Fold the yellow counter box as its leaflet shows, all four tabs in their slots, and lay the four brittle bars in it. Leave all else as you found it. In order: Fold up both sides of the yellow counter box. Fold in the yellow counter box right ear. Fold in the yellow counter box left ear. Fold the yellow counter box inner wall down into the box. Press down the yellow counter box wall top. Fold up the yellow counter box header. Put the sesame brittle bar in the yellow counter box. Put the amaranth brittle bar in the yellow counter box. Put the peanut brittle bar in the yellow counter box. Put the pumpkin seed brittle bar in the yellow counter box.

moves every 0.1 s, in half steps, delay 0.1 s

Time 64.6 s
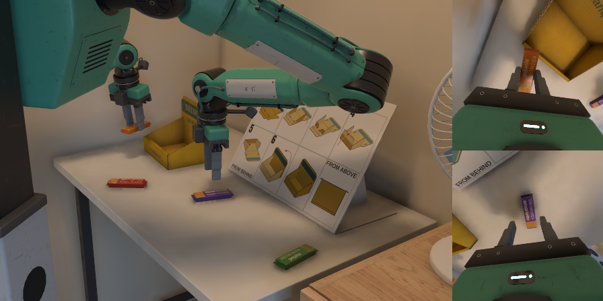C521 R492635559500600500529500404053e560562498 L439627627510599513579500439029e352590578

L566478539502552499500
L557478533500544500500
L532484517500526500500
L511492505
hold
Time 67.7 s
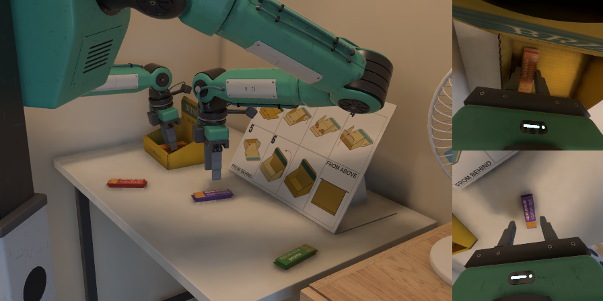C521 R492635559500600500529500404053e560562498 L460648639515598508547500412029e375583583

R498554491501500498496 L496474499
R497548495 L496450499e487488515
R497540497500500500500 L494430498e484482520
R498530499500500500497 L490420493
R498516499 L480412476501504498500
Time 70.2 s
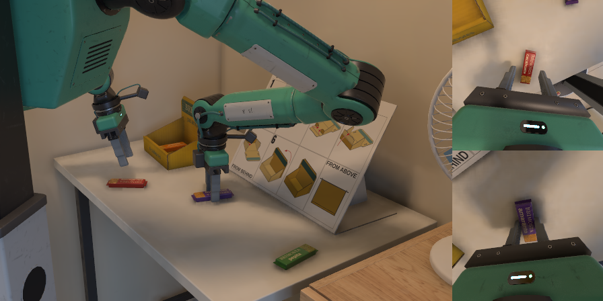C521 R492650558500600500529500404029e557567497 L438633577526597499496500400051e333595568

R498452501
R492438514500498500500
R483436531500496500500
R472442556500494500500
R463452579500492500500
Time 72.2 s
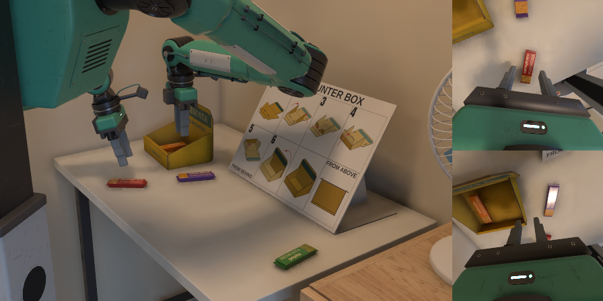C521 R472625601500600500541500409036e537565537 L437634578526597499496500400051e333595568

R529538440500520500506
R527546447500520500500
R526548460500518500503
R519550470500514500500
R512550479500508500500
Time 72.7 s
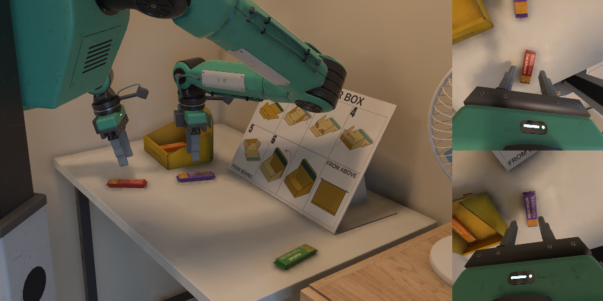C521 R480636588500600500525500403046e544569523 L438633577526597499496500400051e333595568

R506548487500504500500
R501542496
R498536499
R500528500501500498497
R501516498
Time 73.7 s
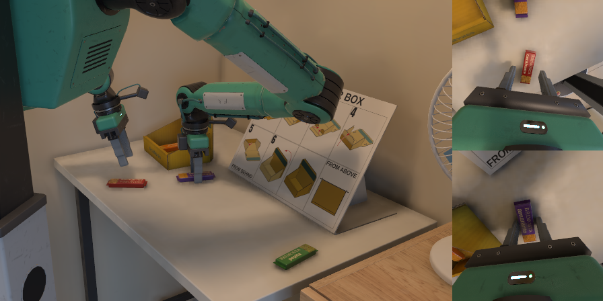C521 R481650586500600500522500402037e543574520 L438633577526597499496500400051e333595568

hold
R499498498500500500497
hold
R499498498500500500497
hold
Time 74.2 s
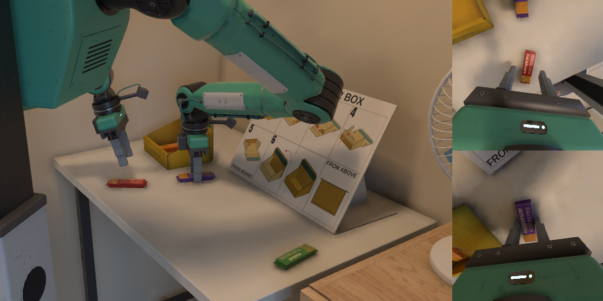C521 R481650586500600500522500402029e543574520 L438633577526597499496500400051e333595568

R500498500502500501497
hold
R499498498500500500500
hold
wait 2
R500476500
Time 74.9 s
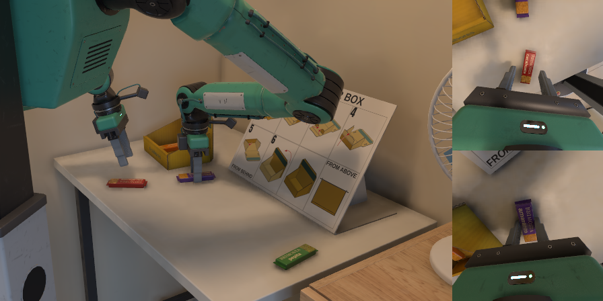C521 R481650586500600500522500402029e543574520 L438633577526597499496500400051e333595568

R498452499
R494432507500498500500
R487426515500494500500
R476424533500488500500
R466424548500484500500
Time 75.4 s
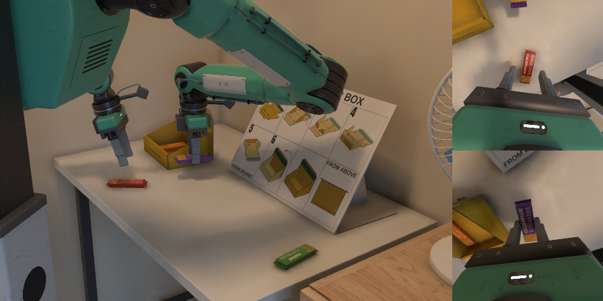C521 R479636588500600500525500403029e545570522 L438633577526597499496500400051e333595568

R462434562501482498500
R461448570501482498500
R465464573500482500500
R470478570500484500500
R473496565500486500500
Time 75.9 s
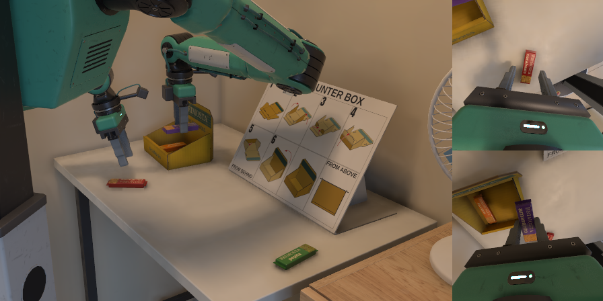C521 R470622606500600500541500409029e536564539 L438633577526597499496500400051e333595568

R478510556500488500500e454502539
R486508534502492501500
R495502511
hold
hold
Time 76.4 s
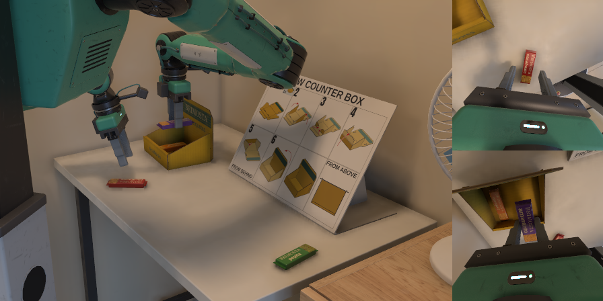C521 R466623616500600500547500412029e528563547 L438633577526597499496500400051e333595568

hold
hold
R510522501
R522546504
R524558503498500499500
R520556504
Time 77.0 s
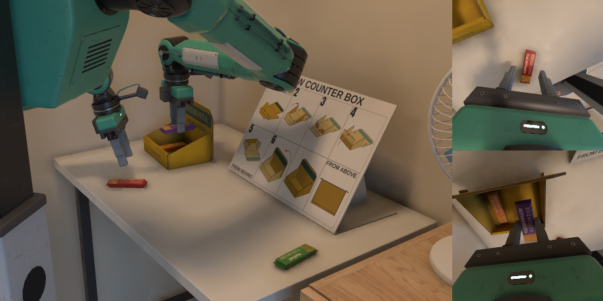C521 R468628617500600500547500412029e528565546 L438633577526597499496500400051e333595568

R512554501
R508550500
R502544501
R501540498
R499534498
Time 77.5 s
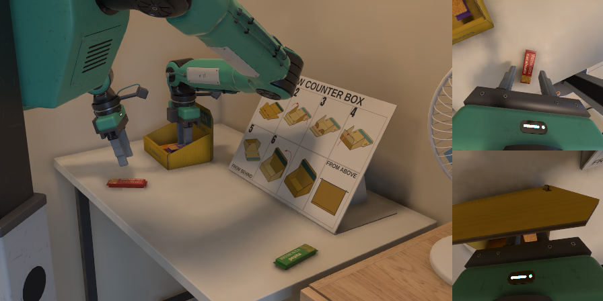C521 R472643618500600499547500412029e526569544 L438633577526597499496500400051e333595568

R501526498
R498512499
hold
hold
R501498498
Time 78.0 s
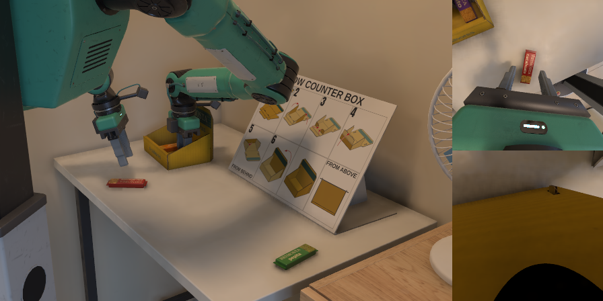C521 R471649617500600500547500412029e524571544 L438633577526597499496500400051e333595568

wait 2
R499498498500500500506 L499524496500500500496
R499494498 L498548493
R499472498 L498554493
R499446498 L499548496
R497424497e515480504 L499540496
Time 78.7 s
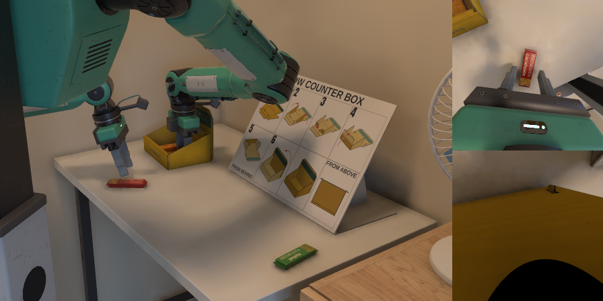C521 R471647617500600500547500412035e525570544 L437641577526597499496500400047e332597565

R494410492 L499532498500500500497
R496400478 L498518499
R504394464 L501506498501500498497
R523402440500498500500
R543412423500496500503 L499498498500500500497
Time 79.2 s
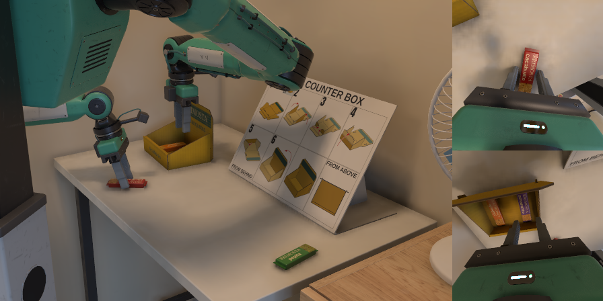C521 R471623613500600500547500412035e532563544 L437649577526597499496500400041e332598563

R552420413498494499500
R552422411 L501498498502500501497
R552422413498496499500
R552422413498496499500 L499498498500500500497
R552424413498496499500 L498498499
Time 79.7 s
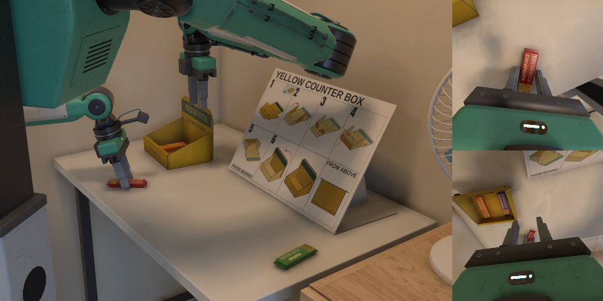C521 R484601592500600500551500414038e551553529 L437649576526597500496500400035e332598563

R552424411498496499503 L498498499500500500497
R552422411500494500500
R552422411 L499498498500500500497
R552422413498496501500
R551424415498496501500
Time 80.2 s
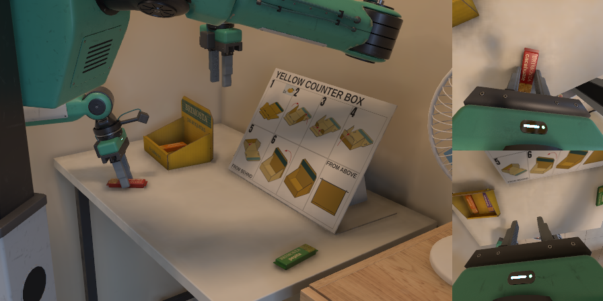C521 R498580569500600501554501416041e566540508 L437649576526597499496500400029e332598563

R551424415498496499500
R552422411498496499503
R552422413498494499500 L498498499500500500497
R551436421498494499500
R538498463498494499500
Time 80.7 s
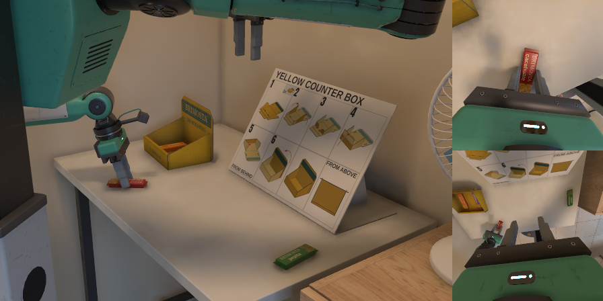C521 R513560547500600500558500418044e573524480 L437649576526597499496500400029e332598563

R523564507500494500500
R516604517498494499500
R513614497500496500503
R513608460500496500500
R516596428500496500500
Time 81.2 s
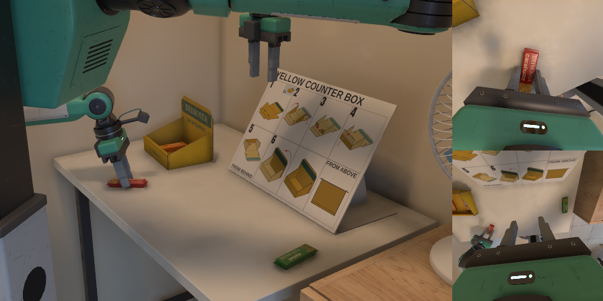C521 R520576544500600499562499421047e573522468 L438649577526597499496500400029e332598563

R518588414502496501500
R518588414502496501500
R518590414501496498500
R520588416501496498503
R518582420500496500500
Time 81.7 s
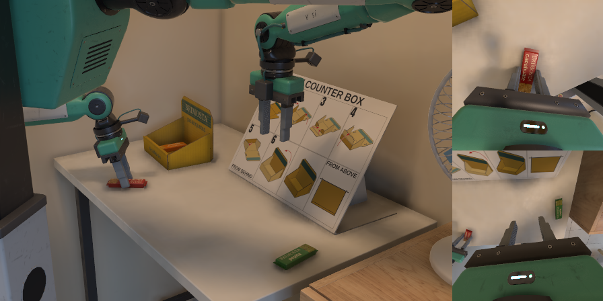C521 R525601522500600500565500424047e570510450 L437649576526597499496500400029e332598563

R517578424500496500500
R514572427500496500500
R515570432500496500500
R513562439
R512558443500498500500
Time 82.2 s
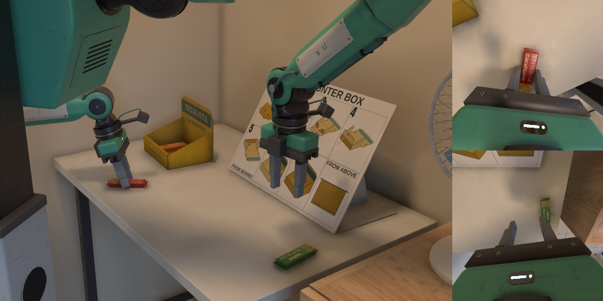C521 R530622503500600500568500426050e568504446 L437649576526597499496500400029e332598563

R510552449500498500500
R508544457498496499500
R503524474
hold
R498498499
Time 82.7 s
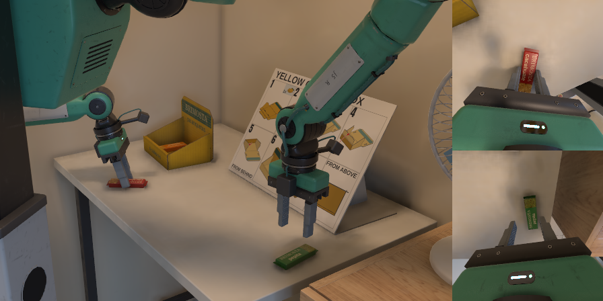C521 R533635491500600499570500428050e569506448 L438649576526597499496500400029e332598563

R498498499
L498494499
L498474499
L499452502
L506438516500494500500
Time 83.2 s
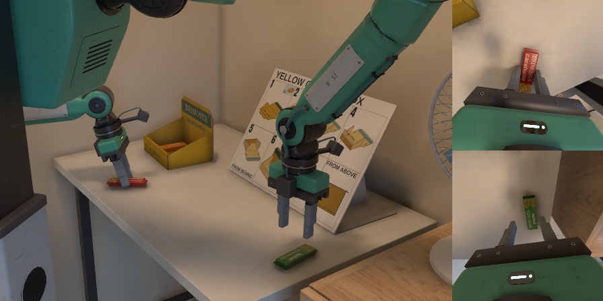C521 R533635490500600499569500428050e569506448 L437647576526597499496500400029e332597564

L517434536500488500500
L531438561500480500500
L541446582500474500500
L545450590500472500500
L547452592500470500500
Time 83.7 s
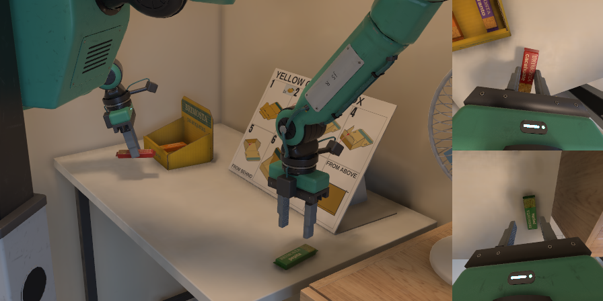C521 R533635490500600499569500428050e569506448 L444631589525597502510500401029e340595571

L543458589501470498500
L538468586501472498500
L533484582502474501500
L532498580502476501500
L529500573501480498500
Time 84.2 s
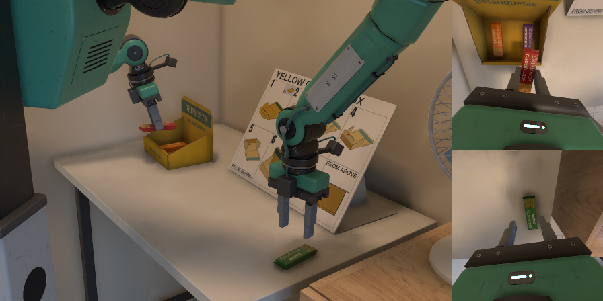C521 R533635491500600499569500428050e569506448 L455622613524597509536500407029e356589579

L526496563501482498500
L514494537502488501500
L503496511
hold
hold
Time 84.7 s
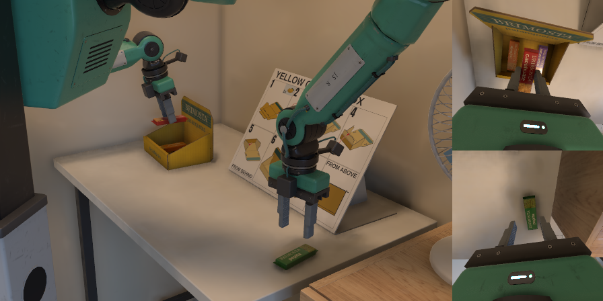C521 R533635491500600499569500428050e569506448 L461622626522597512548500412029e365585582

L496498499501500498500
L500502500
L507522504
L516544509
L518554511
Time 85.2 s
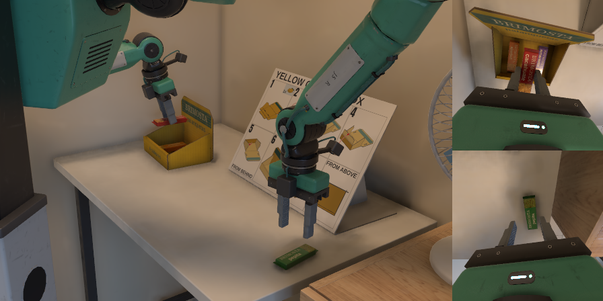C521 R533635491500600499569500428050e569506448 L462624627523597512548500412029e365586582

L514556510501502498500
L509554507
L503552503
L500544500
L499538498
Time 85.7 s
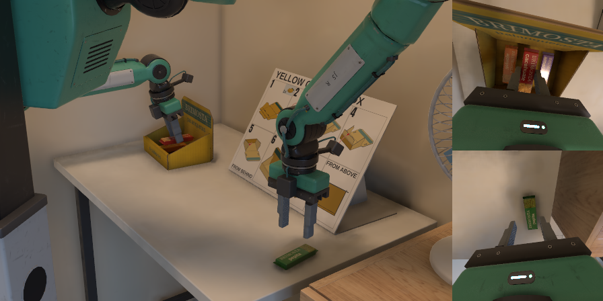C521 R533635491500600499569500428050e569506448 L465639629523596512547500412029e370587579

L498532499
L499526498
L504514487
L509502476
L513496470
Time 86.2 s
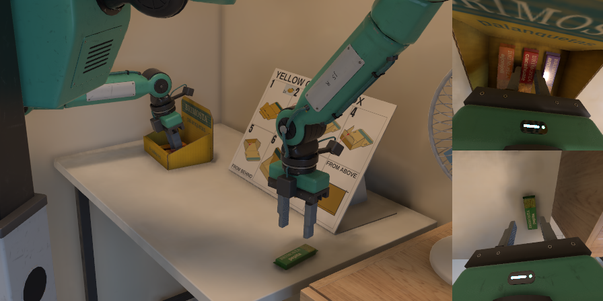C521 R533635491500600499569500428050e569506448 L466648628524596512547500412029e371589577

L511496474
L499498498
L485500523
L477498537
L479498538
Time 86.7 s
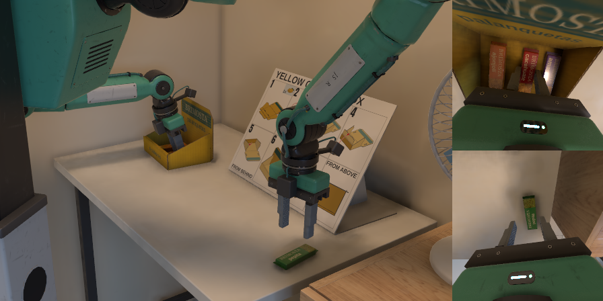C521 R533635490500600499569500428050e569506448 L467648626523596512547500412029e372590576

L479498538
L478498533
L484498520
hold
L498498499
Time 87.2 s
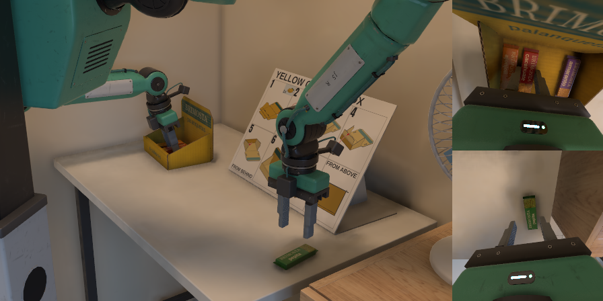C521 R533635491500600499569500428050e569506448 L462648635524596512547500412029e370587579

hold
R499502498502502499496 L500498500500500500506
R502522492502504499500
R504542485500506500500 L498494499
R504550487500506500500 L497476497
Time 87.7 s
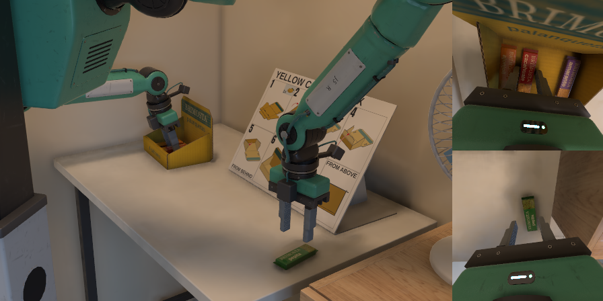C521 R534638490500600500568500427046e569507448 L462648635523596512547500412035e371587579

R502546492 L497454497
R499542496 L491434495e484486518
R496532499500500500497 L484426491
R496516499 L468432474505498495500
R498504499500500500497 L452444455512496487500
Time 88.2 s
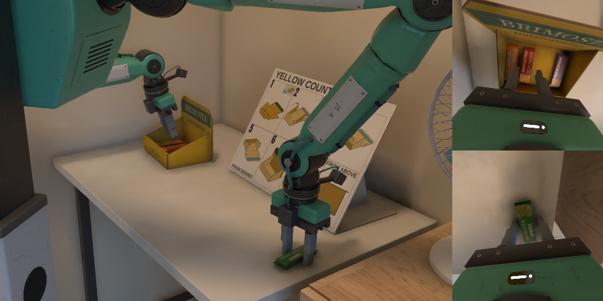C521 R534649488500600500566500425043e570516452 L460634634524596513547500412035e367585582

L440474439518494480500
R496502501502500499497 L437494430523494477500
L439504429523494477500
R498502499500500500497 L442504432521494477500
L448506440521496479500
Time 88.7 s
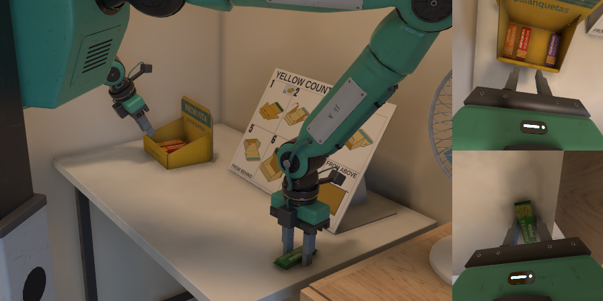C521 R534649488501600500566500425035e570517452 L445629617539586531552507415035e341595570

R498502499500500500497 L453504445518496482500
L471502465512498489500
R498502499502500501497 L489500487
hold
R498502499500500500497
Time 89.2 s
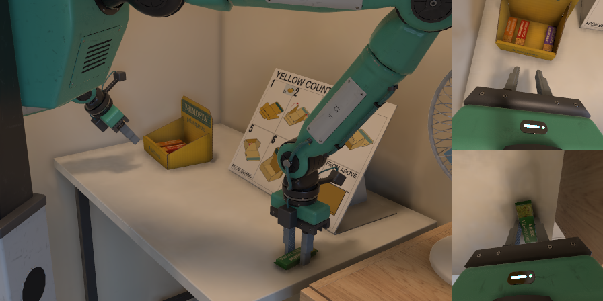C521 R534649488500600501566500425030e570517452 L438630608548578541555511417035e325600556

hold
hold
R498500499502500501497
R498494499e500496500 L498490499e501492504
R498480499e500482500 L498476499e501478504
R498462499e500466500 L498462499e501464502
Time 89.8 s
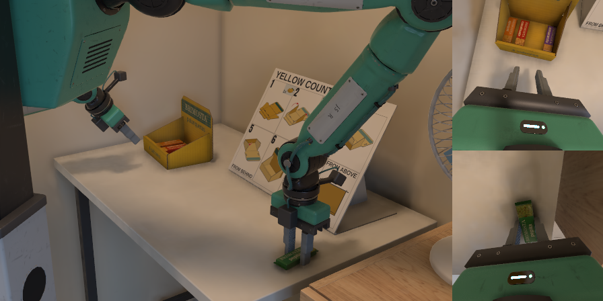C521 R534649488500600500566500425029e570517452 L438629608547578541555511417035e325599556

R498448499e499454498 L496452499e501458502
R498446499e499452496 L497448497e501456502
R498450499e501454498 L497450497e501456502
R498456499e499458502 L498456499e502458501
R497460497e499462502 L498460499e502460501
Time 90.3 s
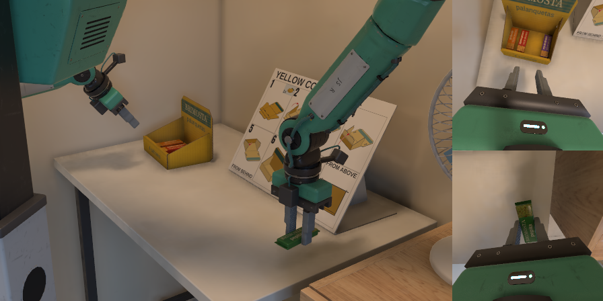C521 R534637489500600501566501425029e570505451 L438617608547578541555511417035e325588557

R498456499e500460500 L498458499e502458501
R498456499e500458500 L497456497e502458501
R497456497e500460500 L497456497e502458501
R497458497e499460502 L498458499e502458501
R498462499e501464504 L498464499e502458501
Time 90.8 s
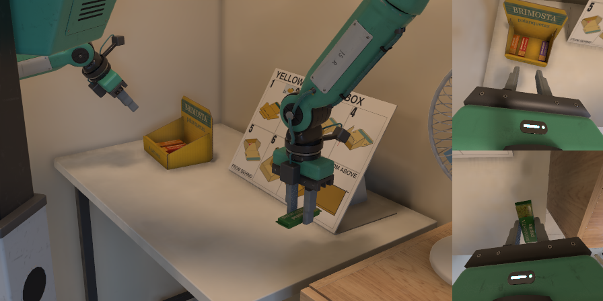C521 R534626488500600501566500425029e570494451 L438606608547578541555511417035e325577557

R498476499e502478507 L498476499e501466498
hold
hold
hold
hold
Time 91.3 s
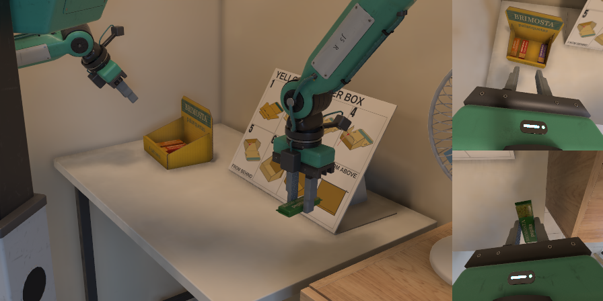C521 R534621488500600501566500425029e570489452 L438601608547578541555511417035e325571556

hold
R483498524
R468498553500502500500
R458498575500504500500
R453498584498504499500
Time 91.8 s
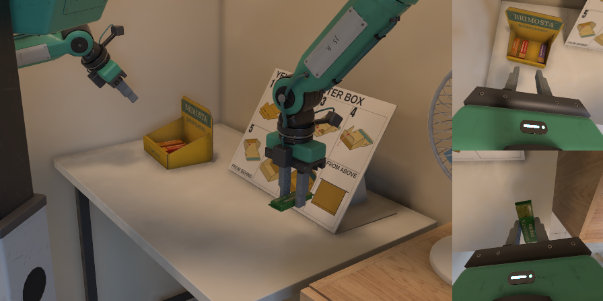C521 R530621496500600501566500424029e571492454 L438601608547578541555511417035e324571556

R446498595500504500500
R442498602500506500500e498572566
R442500604500506500500
R441498606500506500500
R439500605500506500500
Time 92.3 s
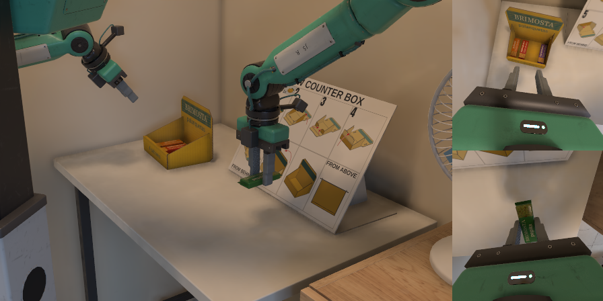C521 R516622522500600500562500421029e570510468 L438601608547578541555511417035e325571557

R441498606502504499500
R442498604502504499500
R441498606500506500500
R441498606500506500500
R441498606500506500500
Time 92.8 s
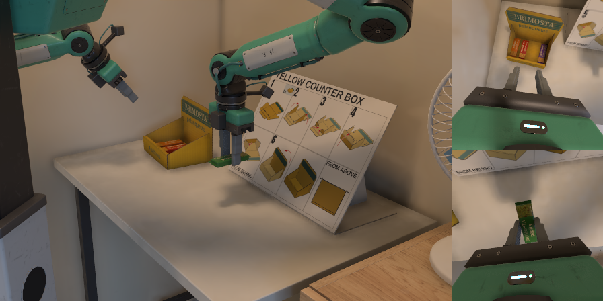C521 R501622551500600500558500418029e564528491 L438601608547578541555511417035e325571556

R441500606500506500500e452538597
R442498604502506501500
R442498604502504501500
R442498604500504500500
R442498604500506500500
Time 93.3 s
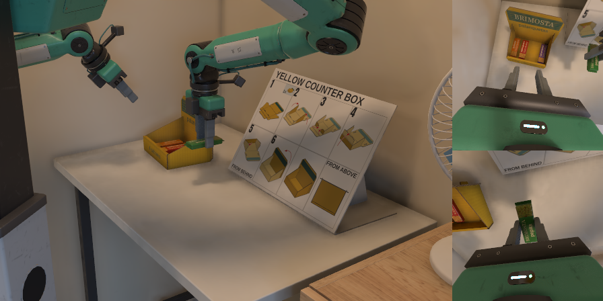C521 R486623579500600500554500416029e550538515 L438601608547578541555511417035e325570556

R443498600502506501500
R448498595502504499500
R452498588501504498500
R454498583500504500500
R455498577502504501500
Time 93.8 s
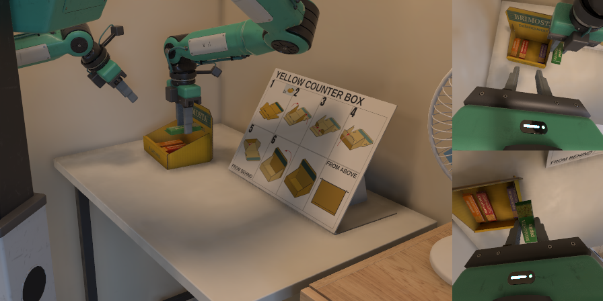C521 R472623605501600499550499413029e532542537 L438601608547578541555511417035e324570556

R461498572502504501500
R466498561
R480498536502502501500
hold
L501498496
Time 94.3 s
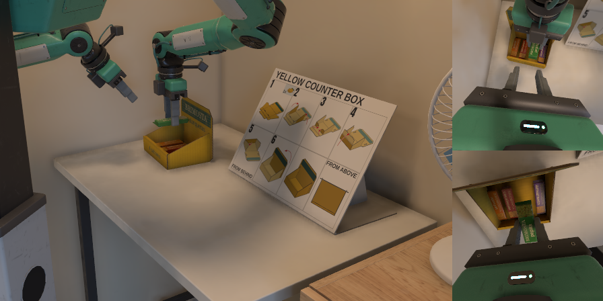C521 R463623621500600499547499412029e517542549 L437601609548578541555510417035e324570556

hold
R501498498
hold
R504510501
R514532508
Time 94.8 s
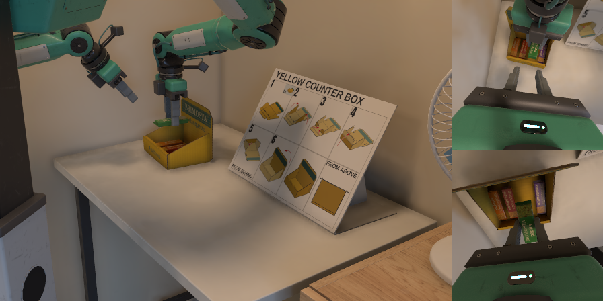C521 R463624621500600500547500412029e517542549 L438601608548578541555510417035e324571556

R520550510
R520556512
R514554508
R510552503
R504548499
